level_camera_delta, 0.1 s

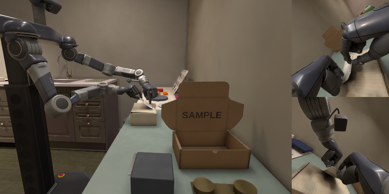R -38 216 990, 73 68 -3, 68 -73 -7, 0, tips 16 43 122, 17 54 124, 7 45 63, -10 43 56, -22 42 51. L 26 249 1005, 15 95 -29, -45 33 83, 0, tips 21 -44 80, 17 -48 125, 6 -44 74, -10 -40 66, -22 -39 60. Base. Camera 357, 0 21 98, 100 1 0

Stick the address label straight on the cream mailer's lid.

R492515499500500500500t501505498i501494497m500500500r500500500l500500500 L501513486500500499500t501499500i500500500m500500500r500500500l500500500 B500500500
